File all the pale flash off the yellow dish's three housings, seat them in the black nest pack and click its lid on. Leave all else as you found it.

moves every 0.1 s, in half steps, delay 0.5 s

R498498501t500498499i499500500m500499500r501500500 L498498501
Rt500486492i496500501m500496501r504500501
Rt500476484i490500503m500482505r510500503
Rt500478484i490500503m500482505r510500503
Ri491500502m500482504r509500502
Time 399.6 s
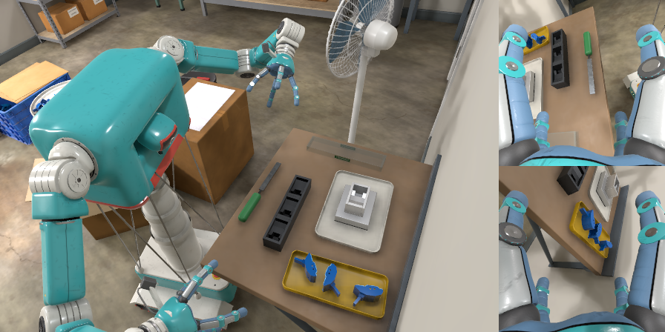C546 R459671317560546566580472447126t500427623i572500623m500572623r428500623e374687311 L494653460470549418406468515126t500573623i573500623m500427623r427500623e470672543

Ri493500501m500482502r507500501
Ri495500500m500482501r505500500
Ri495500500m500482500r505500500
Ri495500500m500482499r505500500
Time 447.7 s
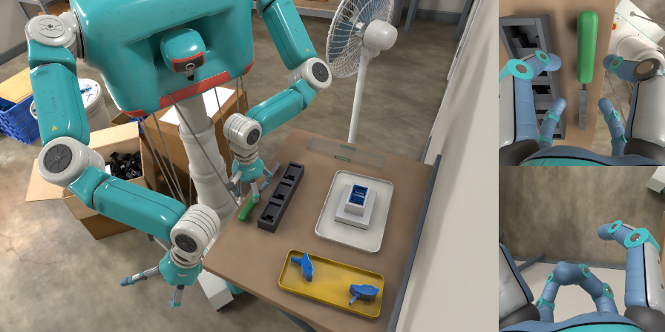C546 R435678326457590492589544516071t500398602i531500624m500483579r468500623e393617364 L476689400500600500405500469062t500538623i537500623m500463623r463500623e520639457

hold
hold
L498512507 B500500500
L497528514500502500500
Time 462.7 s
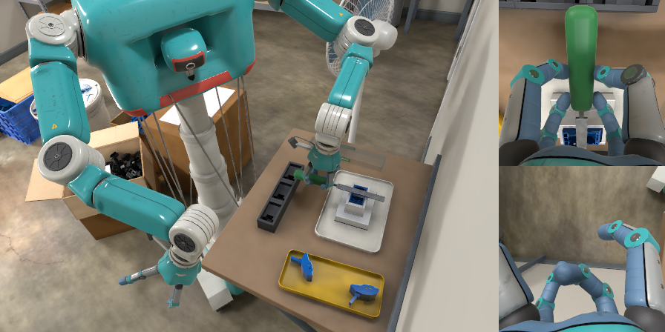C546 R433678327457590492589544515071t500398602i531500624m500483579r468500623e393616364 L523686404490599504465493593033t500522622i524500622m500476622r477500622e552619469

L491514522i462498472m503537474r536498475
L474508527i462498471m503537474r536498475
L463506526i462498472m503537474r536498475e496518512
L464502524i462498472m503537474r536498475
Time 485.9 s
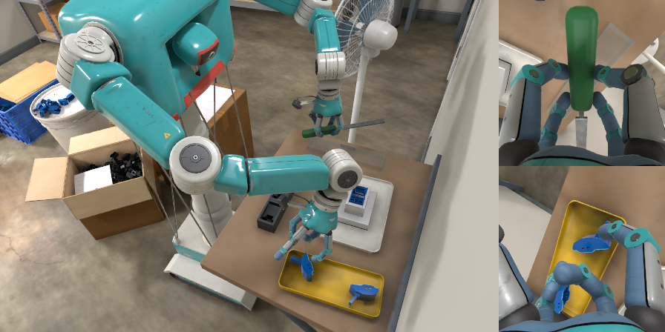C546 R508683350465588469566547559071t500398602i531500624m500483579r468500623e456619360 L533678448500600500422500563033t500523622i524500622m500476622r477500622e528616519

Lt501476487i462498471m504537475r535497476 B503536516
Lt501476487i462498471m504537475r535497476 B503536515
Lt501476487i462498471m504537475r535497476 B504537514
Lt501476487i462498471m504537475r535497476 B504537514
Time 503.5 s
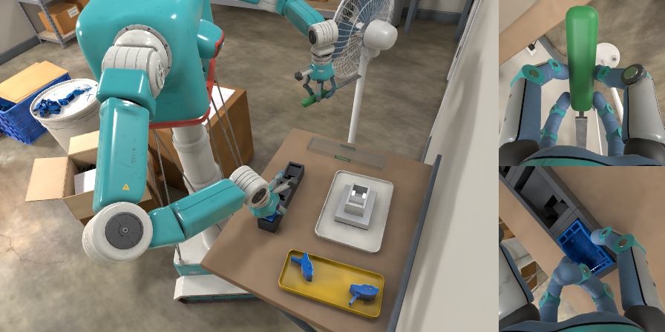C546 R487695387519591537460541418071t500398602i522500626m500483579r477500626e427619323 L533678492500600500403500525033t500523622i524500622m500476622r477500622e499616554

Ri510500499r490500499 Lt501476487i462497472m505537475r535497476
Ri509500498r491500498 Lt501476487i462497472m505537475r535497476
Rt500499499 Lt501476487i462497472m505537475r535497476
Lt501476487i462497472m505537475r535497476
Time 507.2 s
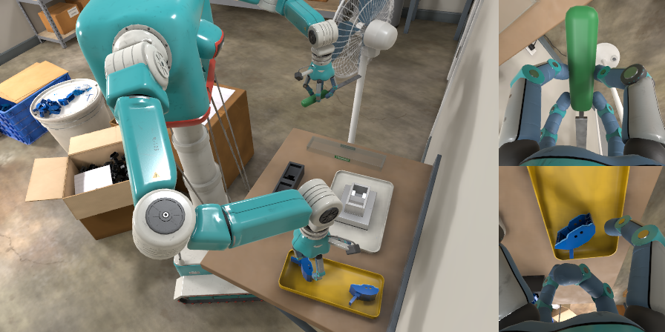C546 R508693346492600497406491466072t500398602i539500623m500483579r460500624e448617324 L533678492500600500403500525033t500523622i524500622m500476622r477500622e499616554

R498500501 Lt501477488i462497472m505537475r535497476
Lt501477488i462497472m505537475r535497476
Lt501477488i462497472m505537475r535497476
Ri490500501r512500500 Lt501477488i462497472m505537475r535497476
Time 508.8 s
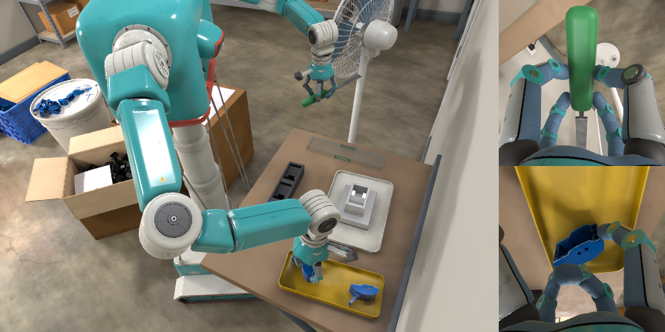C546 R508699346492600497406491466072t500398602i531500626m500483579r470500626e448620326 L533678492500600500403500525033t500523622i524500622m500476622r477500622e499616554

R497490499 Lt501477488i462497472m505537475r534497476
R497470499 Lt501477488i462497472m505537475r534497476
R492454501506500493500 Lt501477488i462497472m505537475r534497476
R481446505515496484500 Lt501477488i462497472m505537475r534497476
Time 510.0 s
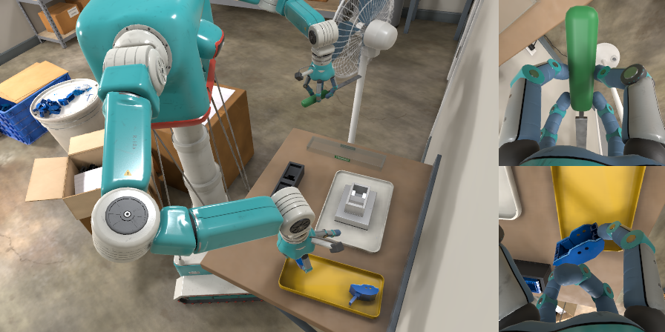C546 R500688349516597520410523462072t500398602i531500626m500483579r470500626e427604318 L533678492500600500403499525033t500523622i524500622m500476622r477500622e499616554

R445532518534492447500 Lt501477488i462497472m505537475r534497476
R459538517525494459500 Lt501477488i462497472m505537475r534497476
R483540511513498478500 Lt501477488i462497472m505537475r534497476
R495534504 Lt501477488i462497472m505537475r534497476
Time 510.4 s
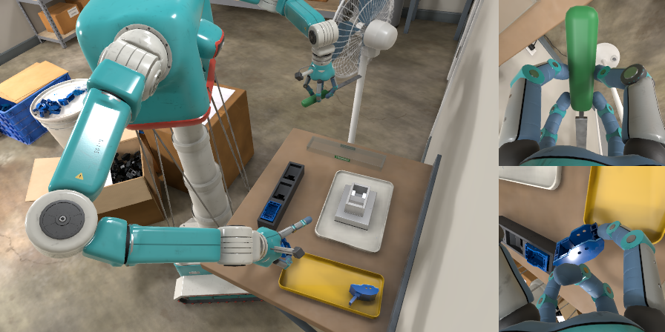C546 R489690354544575549429563468072t500398602i531500626m500483579r470500626e399616327 L533678492500600500403499525033t500523622i524500622m500476622r477500622e499616554

R499524503 Lt501477488i462497472m505537475r534497476
R498512501 Lt501477488i462497472m505537475r534497476
R498504501 Lt501477488i462497472m505537475r534497476
Lt501477488i462497472m505537475r534497476
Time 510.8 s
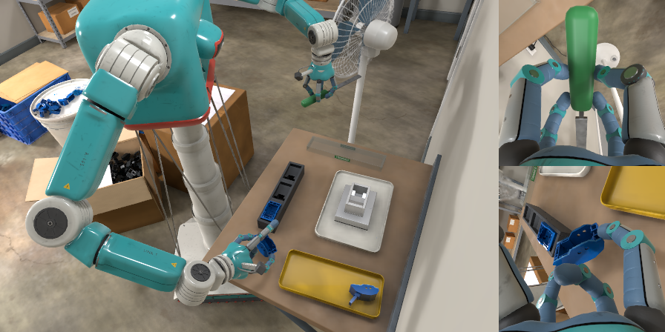C546 R480697358562545564454587482072t500398602i531500626m500483579r470500626e389635345 L533678492500600500403500525033t500523622i524500622m500476622r477500622e499616554

Lt501477488i462497472m505537475r534497476
Rt500503503i492500498r508500498 Lt501477488i462497472m505537475r534497476
Rt500500501i513500500r487500500 Lt501477488i462497472m505537475r534497476
Ri514500500r486500500 Lt501477488i462497472m505537475r534497476
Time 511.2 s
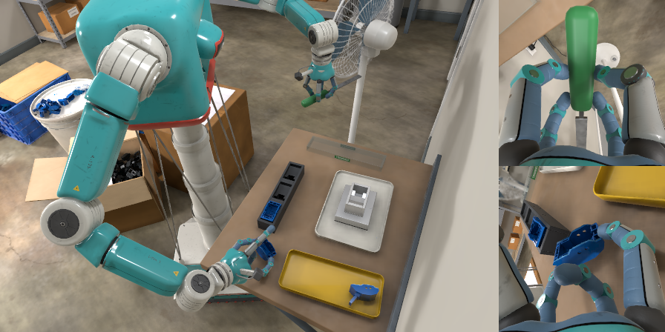C546 R480701358562544565455588483072t500398602i531500626m500483579r470500626e390637346 L533678492500600500403500525033t500523622i524500622m500476622r477500622e499616554

Ri515500500r485500500 Lt501477488i462497472m505537475r534497476
R500498500t500501500i508500499r490500499 Lt501477488i462497472m505537475r534497476
Rt500501500i501500498r497500498 Lt501477488i462497472m505537475r534497476
Rt500499499i498500498r501500498 Lt501477488i462497472m505537475r534497476
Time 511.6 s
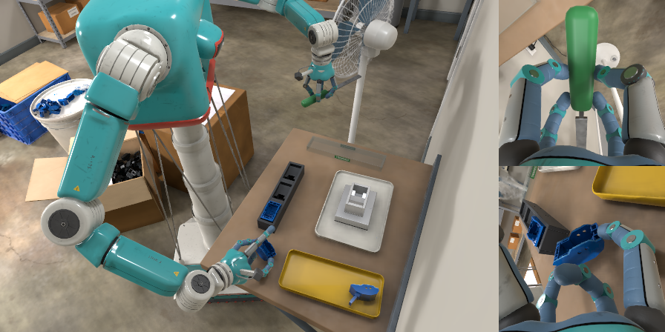C546 R480702358562544565455588483071t500398603i531500626m500483579r470500626e390637346 L533678492500600500403500525033t500523622i524500622m500476622r477500622e499616554

Rr502500498 Lt501477488i462497472m505537475r534497476
Ri499500499 Lt501477488i462497472m505537475r534497476
Lt501477488i462497472m505537475r534497476
Lt501477488i462497472m505537475r534497476
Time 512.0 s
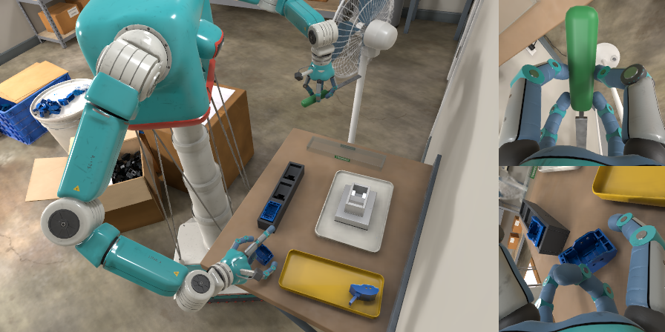C546 R480702358562544565455588483068t500401606i546500626m500483579r455500626e390637346 L533678492500600500403500525033t500523622i524500622m500476622r477500622e499616554

Lt501477488i462497472m505537475r534497476
Lt501477488i462497472m505537475r534497476
Lt501477488i462497472m505537475r534497476
R493488494 Lt501477488i462497472m505537475r534497476
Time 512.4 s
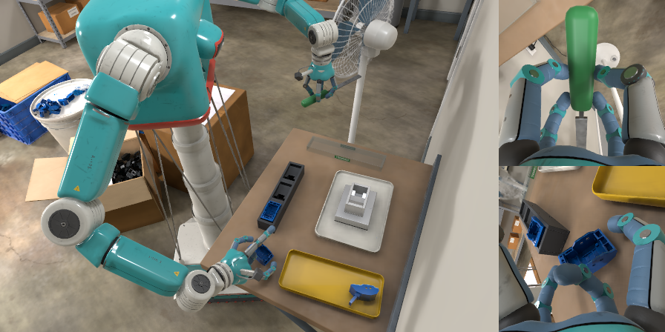C546 R480702358562544565455588483071t500398603i543500624m500483579r457500624e390637346 L533678492500600500403500525033t500523622i524500622m500476622r477500622e499616554

R484474487 Lt501477488i462497472m505537475r534497476
R481464483500504513500 Lt501477488i462497472m505537475r534497476
R486462484501514532500 Lt501477488i462497472m505537475r534497476
R495472493499524549500 Lt501477488i462497472m505537475r534497476
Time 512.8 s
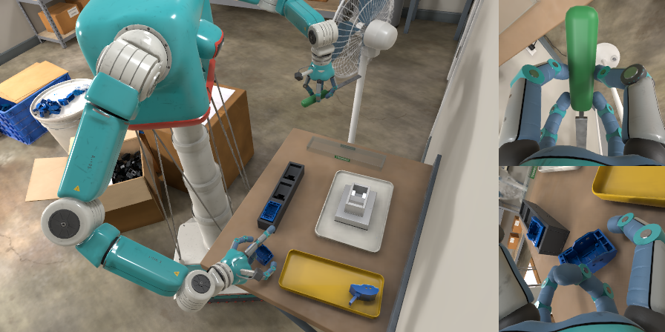C546 R480702358562544565455588483071t500398603i543500623m500483579r457500624e390637346 L533678492500600500403500525033t500523622i524500622m500476622r477500622e499616554

R504482505498532558500 Lt501477488i462497472m505537475r534497476
R508490510497534556500 Lt501477488i462497472m505537475r534497476
R508494510497534550500 Lt501477488i462497472m505537475r534497476
R507494508498534546500 Lt501477488i462497472m505537475r534497476
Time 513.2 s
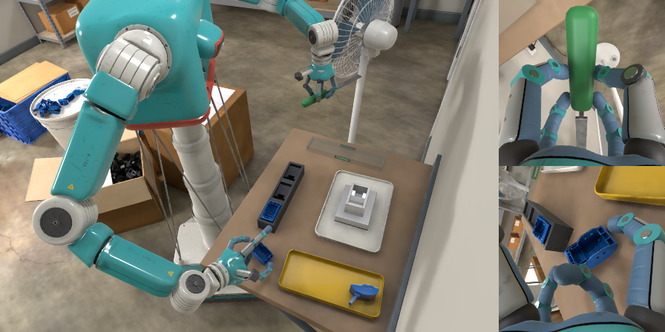C546 R477697356561547564452586483071t500398603i543500623m500483579r457500624e388633344 L533678492500600500403500525033t500523622i524500622m500476622r477500622e499616554

R507494508497530537500 Lt501477488i462497472m505537475r534497476
R504494505496526529500 Lt501477488i462497472m505537475r534497476
R503494503496524525500 Lt501477488i462497472m505537475r534497476
R501494504496522523500e522492496 Lt501477488i462497472m505537475r534497476
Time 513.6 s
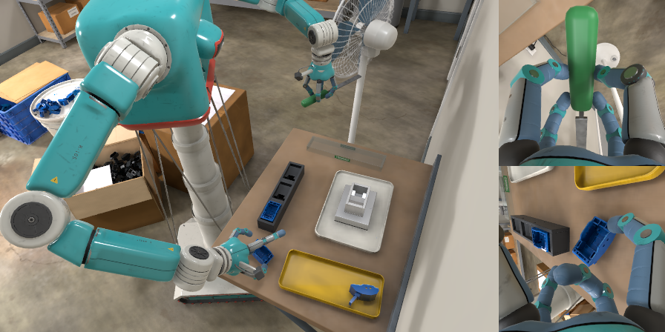C546 R477694355548572549418557498071t500398603i543500623m500483579r457500624e397608325 L533678492500600500403500525033t500523622i524500622m500476622r477500622e499616554

R501496504493524526500e492524503 Lt501477488i462497472m505537475r534497476
R506496504488538536500 Lt501477488i462497472m505537475r534497476
R508494505484550542500 Lt501477488i462497472m505537475r534497476
R511492507477556542500 Lt501477488i462497472m505537475r534497476
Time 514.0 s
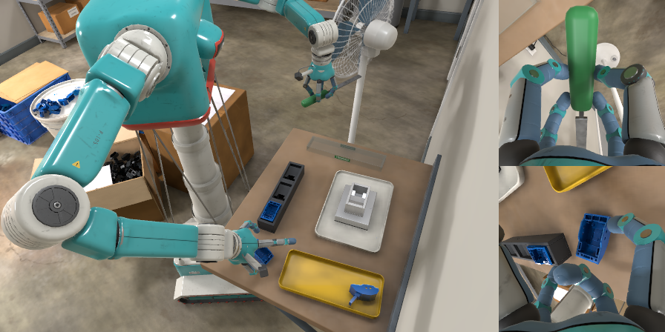C546 R478694356537585538407535514071t500398603i543500623m500483579r457500624e416593317 L533678492500600500403500525033t500523622i524500622m500476622r477500622e499616554

R511492507474556539500 Lt501477488i462497472m505537475r534497476
R508494505478550534500 Lt501477488i462497472m505537475r534497476
R504494505484538525500 Lt501477488i462497472m505537475r534497476
R499496503490520514500 Lt501477488i462497472m505537475r534497476
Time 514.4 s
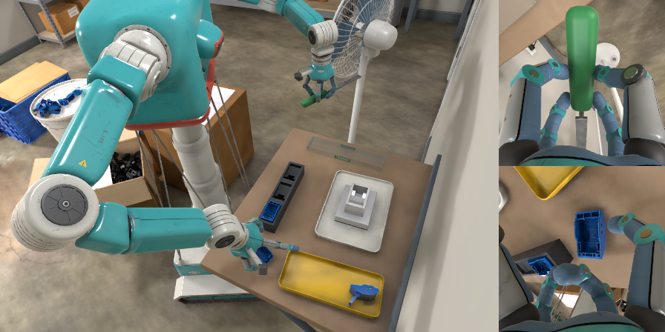C546 R479693357524594525407515534071t500398603i543500623m500483579r457500624e416600318 L533678492500600500403500525033t500523622i524500622m500476622r477500622e499616554

Lt501477488i462497472m505537475r534497476
Lt501477488i462497472m505537475r534497476
Lt501477488i462497472m505537475r534497476
Lt501477488i462497472m505537475r534497476
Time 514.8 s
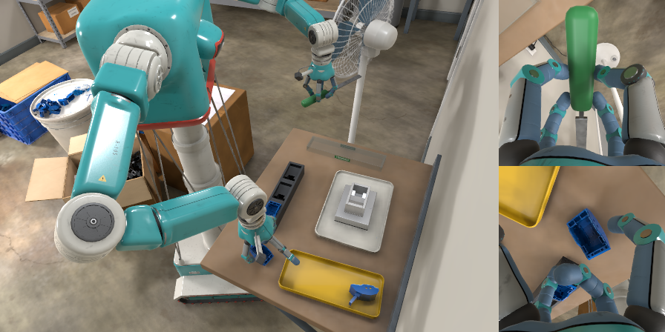C546 R481692358503600503424500565071t500398603i543500623m500483579r457500624e424613320 L533678492500600500403500525033t500523622i524500622m500476622r477500622e499616554

Lt501477488i462497472m505537475r534497476
R498508501500498500500 Lt501477488i462497472m505537475r534497476
R496522499500496500500 Lt501477488i462497472m505537475r534497476
R497528497 Lt501477488i462497472m505537475r534497476
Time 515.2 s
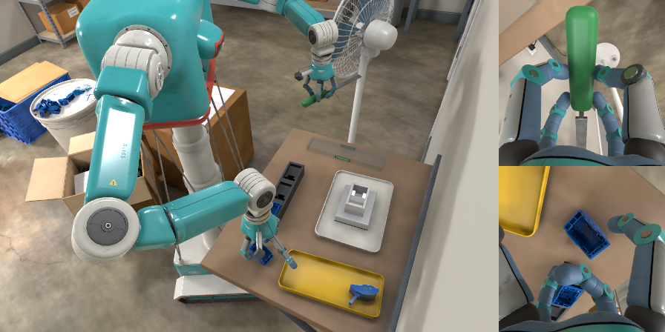C546 R481692359500600500428500569071t500398603i543500623m500483579r457500624e425614321 L533678492500600500403500525033t500523622i524500622m500476622r477500622e499616554

R497528497499496498500 Lt501477488i462497472m505537475r534497476
R498526501 Lt501477488i462497472m505537475r534497476
R498522501 Lt501477488i462497472m505537475r534497476
R500514500 Lt501477488i462497472m505537475r534497476
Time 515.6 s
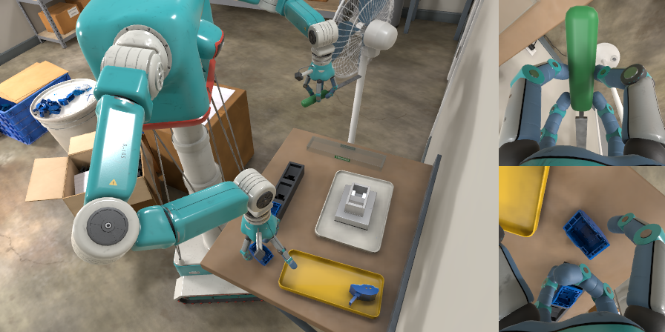C546 R481693358499600500427499569071t500398603i543500623m500483579r457500624e425614321 L533678492500600500403500525033t500523622i524500622m500476622r477500622e499616554

Lt501477488i462497472m505537475r534497476
Lt501477488i462497472m505537475r534497476
Lt501477488i462497472m505537475r534497476
R498498501i498500500r502500500 Lt501477488i462497472m505537475r534497476
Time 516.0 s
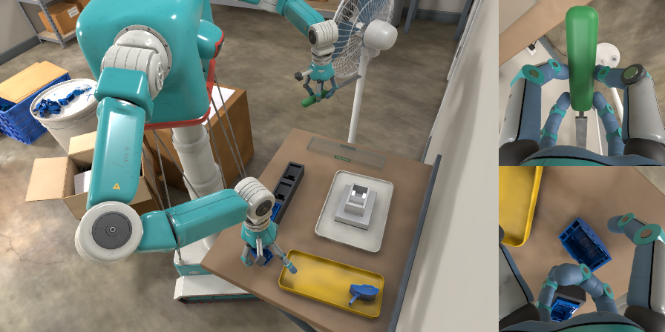C546 R480700358500600500425500567071t500398603i543500623m500483579r457500624e424619323 L533678492500600500403500525033t500523622i524500622m500476622r477500622e499616554

Ri489500501r511500501 Lt501477488i462497472m505537475r534497476
Ri491500502r509500502 Lt501477488i462497472m505537475r534497476
Ri491500502r509500502 Lt501477488i462497472m505537475r534497476
Ri490500500r510500500 Lt501477488i462497472m505537475r534497476
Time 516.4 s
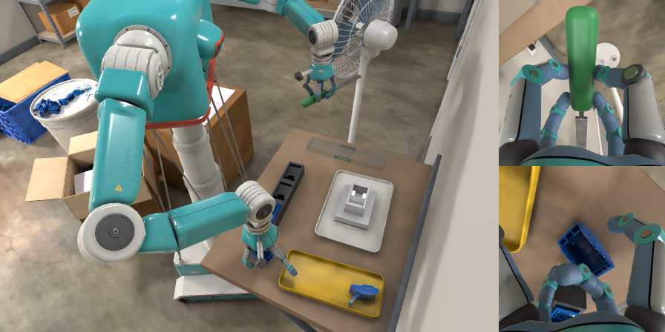C546 R481702358500600500425500567071t500398603i543500623m500483579r457500624e424619323 L533678492500600500403500525033t500523622i524500622m500476622r477500622e499616554

Ri488500499r512500499 Lt501477488i462497472m505537475r534497476
Ri488500499r512500499 Lt501477488i462497472m505537475r534497476
Ri488500498r512500498 Lt501477488i462497472m505537475r534497476
Lt501477488i462497472m505537475r534497476
Ri488500497r512500497 Lt501477488i462497472m505537475r534497476
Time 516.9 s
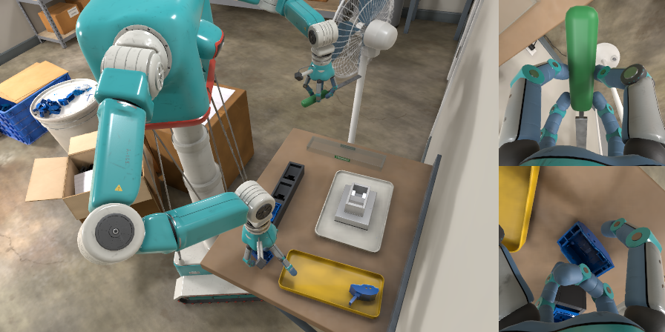C546 R480702358500600500425500567071t500398603i535500625m500483579r465500625e424619323 L533678492500600500403500525033t500523622i524500622m500476622r477500622e499616554

Ri488500496r512500496 Lt501477488i462497472m505537475r534497476
Ri488500496r512500496 Lt501477488i462497472m505537475r534497476
Lt501477488i462497472m505537475r534497476
Lt501477488i462497472m505537475r534497476
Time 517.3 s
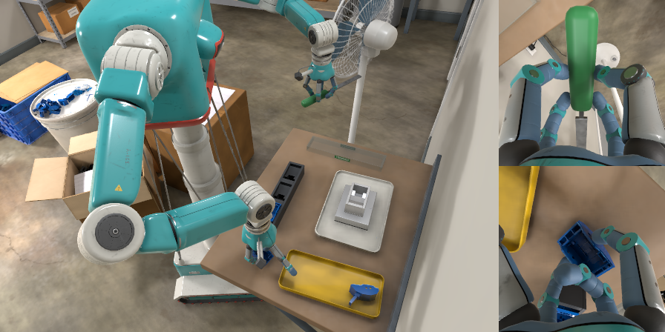C546 R480702358500600500425500567071t500398603i523500625m500483579r477500625e424619323 L533678492500600500403500525033t500523622i524500622m500476622r477500622e499616554

R498484501 Lt501477488i462497472m505537475r534497476
R498466501 Lt501477488i462497472m505537475r534497476
R508448505498506501500 Lt501477488i462497472m505537475r534497476
R525434516496514501500 Lt501477488i462497472m505537475r534497476
R552436532491526503500 Lt501477488i462497472m505537475r534497476
R577450548485540506500 Lt501477488i462497472m505537475r534497476
R596460559482548504500 Lt501477488i462497472m505537475r534497476
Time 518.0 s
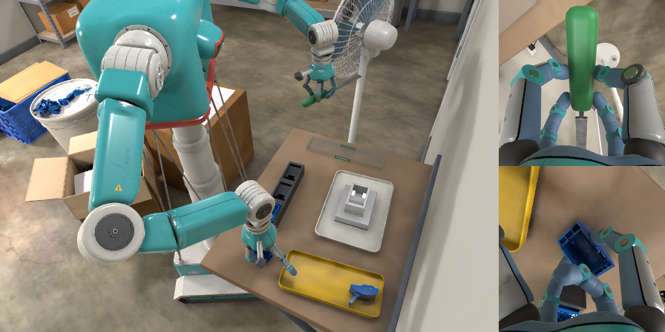C546 R480701358500600500425500567071t500398603i523500625m500483579r478500625e424619323 L533678492500600500403500525033t500523622i524500622m500476622r477500622e499616554

R602464563480552503500e635554561 Lt501477488i462497472m505537475r534497476
R600466563479552501500e645512560 Lt501477488i462497472m505537475r534497476
R603468565478550499500e650480560 Lt501477488i462497472m505537475r534497476
R603470567477550496500e646464568 Lt501477488i462497472m505537475r534497476
